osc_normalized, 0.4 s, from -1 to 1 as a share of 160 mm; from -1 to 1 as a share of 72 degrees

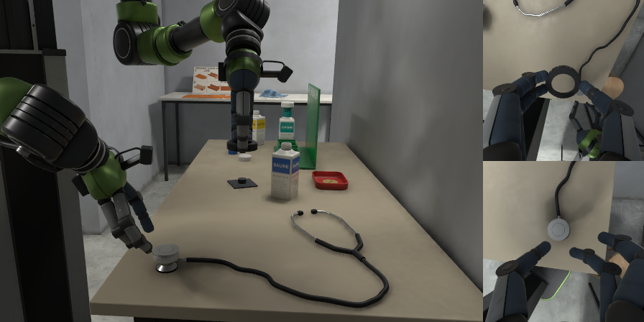R 378 -78 70, 34 33 -88, 62 -79 -6, 47, tips 0 -28 145, 12 57 139, -12 16 141. L 461 86 206, 0 1 -100, 53 -85 -1, 46, tips 0 32 145, 12 -31 147, -12 -31 146. Base. Camera 812 -499 344, -50 83 -25, 86 52 1

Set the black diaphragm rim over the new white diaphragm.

[-0.095, -0.047, -0.104, 0.124, -0.318, 0.070, 0.18, 0.000, 0.000, 0.000, 0.000, 0.030, 0.009, 0.000, 0.016, 0.016, -0.265, -0.414, -0.318, -0.002, 0.002, -0.190, 0.51, 0.000, 0.000, 0.000, 0.000, 0.000, 0.000, 0.000, 0.000, 0.000, 0.000, 0.000, 0.000]
